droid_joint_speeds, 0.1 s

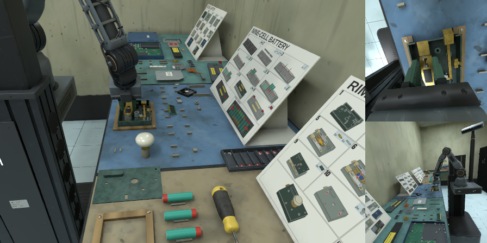R joints 112 26 131 33 35 -141, -2 -314 838, 33 -1 -94, 1 -100 2, 28. Torso joints 479. Base. Camera -770 -372 1225, 85 -15 -51, -15 -99 4

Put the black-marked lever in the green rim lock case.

[0.00, 0.00, 0.00, 0.00, 0.00, 0.00, 0.54, 0.000, 0.000, 0.000, 0.00]
